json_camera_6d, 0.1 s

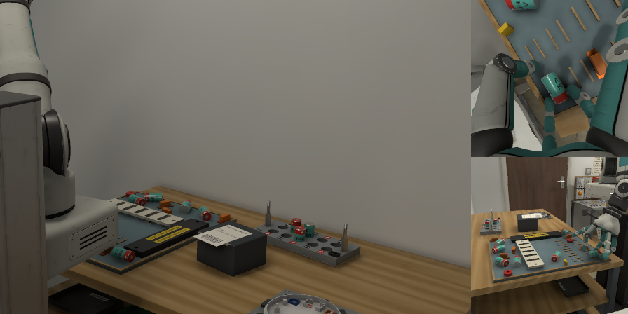R -475 153 1724, 24 76 60, -53 62 -58, 59, tips 0 -37 146, 112 -36 129, 22 30 147, -22 31 147, -113 -36 129. Base. Camera 644, 4 -97 -26
{"arm": {"position": [-0.475, 0.153, 1.724], "rotation": [0.817, 0.178, -0.549, -0.525, 0.623, -0.580], "gripper": 0.059, "thumb": [0.000, -0.037, 0.146], "index": [0.112, -0.036, 0.129], "middle": [0.022, 0.030, 0.147], "ring": [-0.022, 0.031, 0.147], "little": [-0.113, -0.036, 0.129]}, "base": [0.000, 0.000, 0.000]}

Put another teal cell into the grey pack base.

{"arm": {"position": [-0.475, 0.154, 1.725], "rotation": [0.817, 0.178, -0.549, -0.525, 0.622, -0.580], "gripper": 0.041, "thumb": [0.000, -0.027, 0.146], "index": [0.112, -0.036, 0.130], "middle": [0.016, 0.022, 0.147], "ring": [-0.016, 0.022, 0.147], "little": [-0.113, -0.036, 0.129]}, "base": [0.000, 0.000, 0.000]}
